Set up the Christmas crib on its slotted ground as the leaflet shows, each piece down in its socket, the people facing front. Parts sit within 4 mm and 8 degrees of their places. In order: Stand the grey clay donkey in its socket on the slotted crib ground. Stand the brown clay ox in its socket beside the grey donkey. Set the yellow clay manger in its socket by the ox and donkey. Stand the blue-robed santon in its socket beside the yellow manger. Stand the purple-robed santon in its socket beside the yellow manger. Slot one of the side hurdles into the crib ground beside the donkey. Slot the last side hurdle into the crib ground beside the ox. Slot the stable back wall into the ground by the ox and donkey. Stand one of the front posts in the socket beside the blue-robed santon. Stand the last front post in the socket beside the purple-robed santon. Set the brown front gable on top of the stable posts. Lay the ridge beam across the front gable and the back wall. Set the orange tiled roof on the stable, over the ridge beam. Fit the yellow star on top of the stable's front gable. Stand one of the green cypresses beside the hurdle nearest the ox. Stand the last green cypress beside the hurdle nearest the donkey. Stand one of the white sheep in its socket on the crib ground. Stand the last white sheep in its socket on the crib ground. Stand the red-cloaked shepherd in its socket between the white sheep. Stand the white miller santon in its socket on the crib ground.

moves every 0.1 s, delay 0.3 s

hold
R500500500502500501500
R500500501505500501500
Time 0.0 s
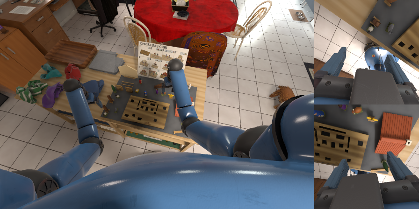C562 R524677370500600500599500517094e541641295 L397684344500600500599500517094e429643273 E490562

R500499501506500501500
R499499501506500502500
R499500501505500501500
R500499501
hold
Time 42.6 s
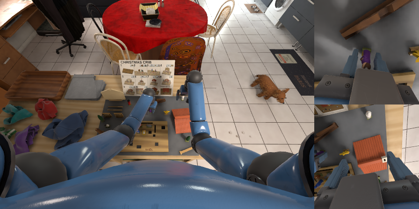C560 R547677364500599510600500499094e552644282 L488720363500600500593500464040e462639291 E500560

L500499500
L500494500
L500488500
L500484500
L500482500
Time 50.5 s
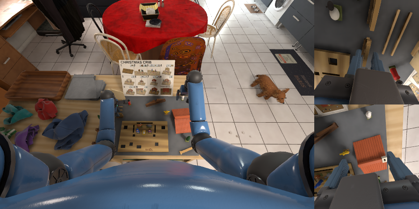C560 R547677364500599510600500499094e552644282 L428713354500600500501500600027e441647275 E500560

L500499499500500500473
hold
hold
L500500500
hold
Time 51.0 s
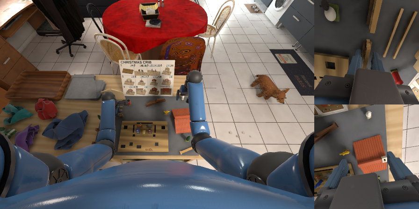C560 R547677364500599510600500499094e552644282 L428716354500600500502500600027e441647276 E500560

hold
L500499500
L500493500
L500487500
L500481500
L500479500
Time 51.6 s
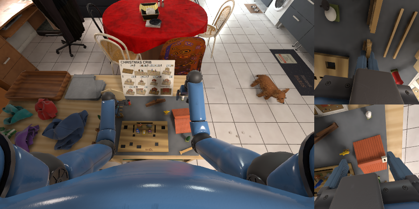C560 R547677364500599510600500499094e552644282 L428716354500600500502500600007e441647276 E500560

L500487499
hold
L500500500
hold
L502499500
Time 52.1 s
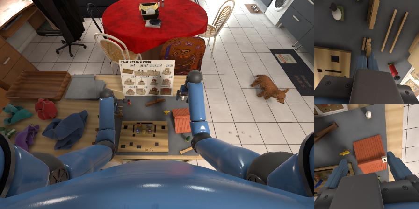C560 R547677364500599510600500499094e552644282 L428708354500600500502500600007e441647275 E500560

L512497496500506500500
L523494491500513500500
L534490486500519500500
L542487483500523500500
L546487482500525500500
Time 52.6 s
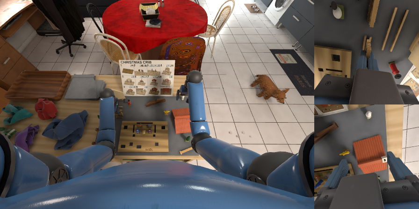C560 R547677364500599510600500499094e552644282 L430707353500600500506500600007e442647274 E500560

L547487482500526500500
L547487482499527499500
L547487483499527499500
L547487483500526499500
L547487482500526500500
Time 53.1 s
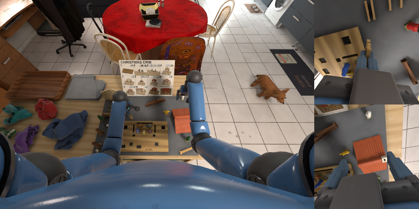C560 R547677364500599510600500499094e552644282 L453701344499600501548500588007e447650265 E500560

L547488482499526500500
L545490483499525499500
L539496485500521499500
L532503488500518499500
L524511491499515500500
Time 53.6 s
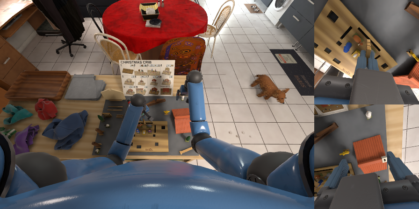C560 R547677364500599510600500499094e552644282 L479694334499600501585501553007e451651260 E500560

L517517494500514500500
L512523496500515499500
L509528497500515499500
L505527498500514500500
L501522499500511500500
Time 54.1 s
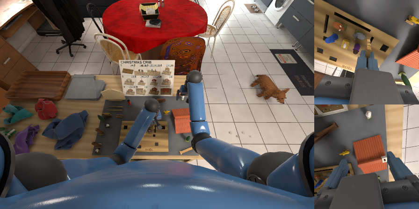C560 R547677364500599510600500499094e552644282 L495697328499600500598501522007e454650260 E500560

L500512500500506500500
hold
hold
hold
hold
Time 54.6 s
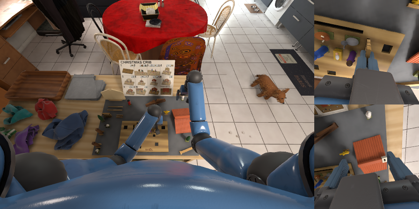C560 R547677364500599510600500499094e552644282 L497710327500600500600500499007e454650259 E500560

L500501498500500499500
L499502497501501499500
L499502498
L500502499500500500500
L500503500
L500504501
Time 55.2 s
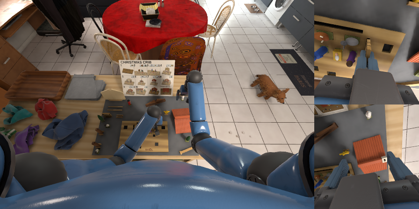C560 R547677364500599510600500499094e552644282 L497710326500600501600500498007e454651258 E500560

L500505500
L500505500
L500506499
L500505500
hold
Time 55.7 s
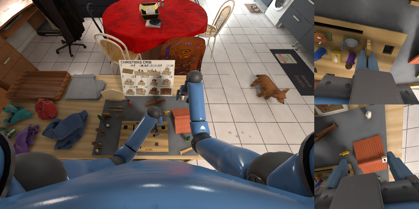C560 R547677364500599510600500499094e552644282 L497713326500600501600500499007e454651258 E500560

hold
hold
L500501500500500500510
L500501499500500500505
hold
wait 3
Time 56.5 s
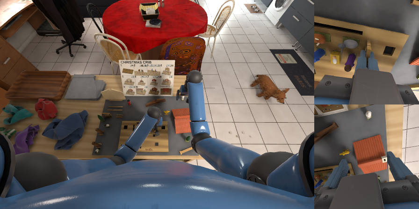C560 R547677364500599510600500499094e552644282 L497714326500600500600500499007e454651259 E500560

L500500500
hold
L500493500
L500482500
L499478500500499500500
L497481501500497500500
L494486502500495500514
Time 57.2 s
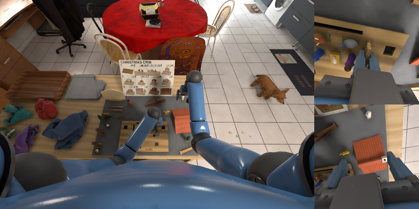C560 R547677364500599510600500499094e552644282 L497713326500600500600500499012e454651259 E500560

L491491502500495500500
L480494506500490500500
L464496511500482500500
L454497514500478500500
L450499514500476500500
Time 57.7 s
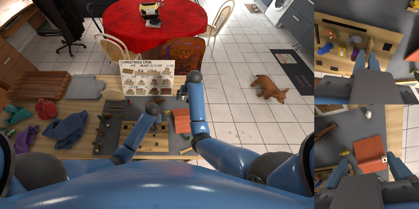C560 R547677364500599510600500499094e552644282 L494704327501600501600499505012e453651258 E500560

L448499515500475500500
L448499515500475500500
L448499516500475500500
L448500516500475501500
L448500515500475501500
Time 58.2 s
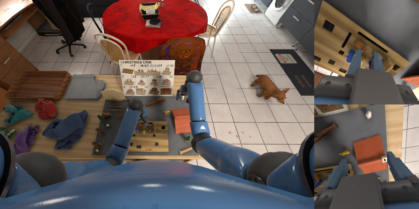C560 R547677364500599511600500499094e552644282 L470703334501600500590499544026e449651257 E500560

L448499515501475500500
L448499516501475500500
L448499516500475501500
L448499516500475501500
L449499516500475501500
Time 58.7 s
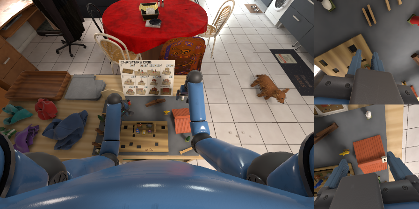C560 R547677364500599510600500499094e552644282 L441703343502600501559498581026e445650263 E500560

L454501514500478501500
L462504511500482501500
L474506507500487501500
L487506504501492500500
L496505502501496500500
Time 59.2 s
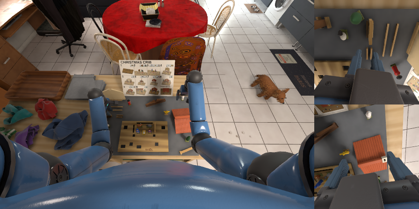C560 R547677364500599510600500499094e552644282 L414703352501600502516498599026e437647274 E500560

hold
hold
hold
hold
L498506499500500501500
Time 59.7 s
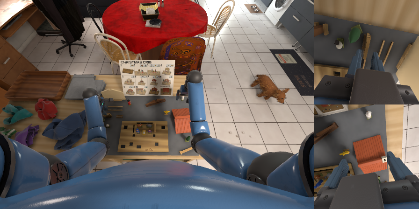C560 R547677364500599510600500499094e552644282 L406706354501600502502498600026e434645278 E500560

L496513499
L497517499
L499518500
L500517500
L500513500
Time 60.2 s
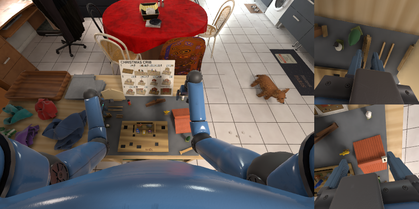C560 R547677364500599510600500499094e552644282 L406709354500600502502498600026e434645278 E500560

L500506500
L500501500
hold
L500500500500499500474
hold
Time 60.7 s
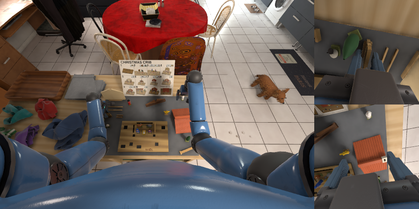C560 R547677364500599510600500499094e552644282 L405716354500600502502498600026e433645279 E500560

hold
hold
hold
hold
hold
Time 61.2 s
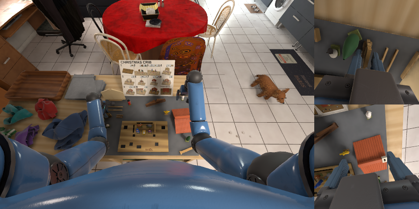C560 R547677364500599510600500499094e552644282 L405716354500600502501498600022e433645279 E500560

hold
L500496500
L500489500
L500483500
L501480500
L501483499
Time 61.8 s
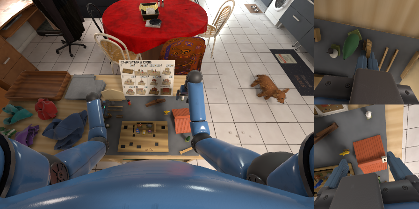C560 R547677364500599510600500499094e552644282 L405716354500600502501498600007e433645279 E500560

L500492499
hold
hold
hold
L512499494500511500500
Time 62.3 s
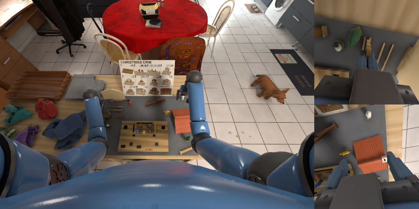C560 R547677364500599510600500499094e552644282 L405708354500600502501498600007e434645278 E500560

L526498487500522500500
L536498482499529500500
L542498479499535500500
L545499477500537500500
L545499477499537500500
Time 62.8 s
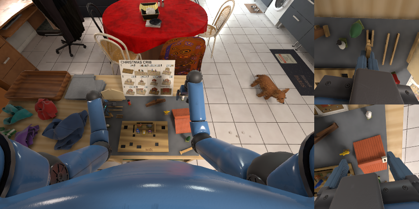C560 R547678364500599510600500499094e552644282 L413707350500600502523498597007e437647274 E500560

L544499478499537500500
L544499478499537500500
L544498478499537500500
L543499478500536500500
L537503481500532499500
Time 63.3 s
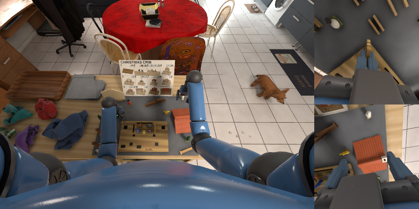C560 R547677364500599510600500499094e552644282 L437707338500600501581500558007e444651259 E500560

L529506485499526499500
L517507492500516500500
L507506498500508500500
L502504500500504499500
L500501500
